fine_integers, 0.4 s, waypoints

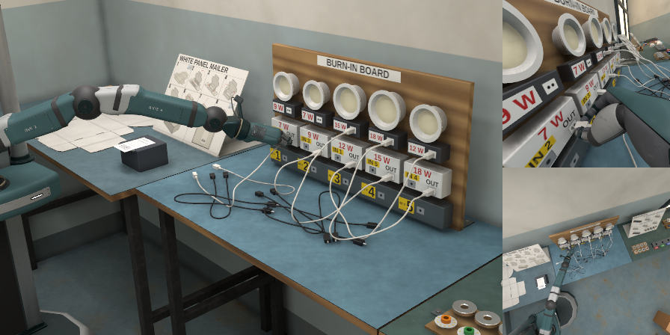R 571 716 113, -6 84 -54, 100 7 0, 2, tips 15 35 124, 16 59 126, 6 45 63. Base. Camera 1861 -664 802, -67 64 -38, 70 71 -5
57051,71578,11288,-15534,-16589,-8424,220,1500,3494,12382,1605,5920,12550,613,4508,6267,0,0,0

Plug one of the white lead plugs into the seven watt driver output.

56264,72095,11175,-15434,-16645,-8370,0,1874,6349,11117,2135,2946,11094,610,4515,6302,4,0,-5
